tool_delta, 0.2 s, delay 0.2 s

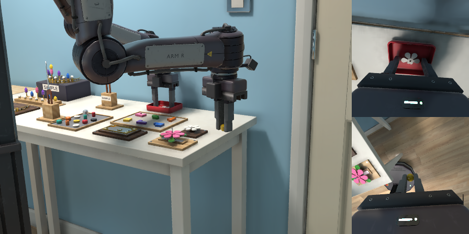R 110 315 1060, 0 100 0, 62 0 -79, 18. L -58 391 1605, 0 100 0, 84 0 -55, 61. Base. Camera 410, -1 26 96, 100 3 0

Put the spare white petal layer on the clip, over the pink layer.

R500500500500500500482 L493512470 B500500500
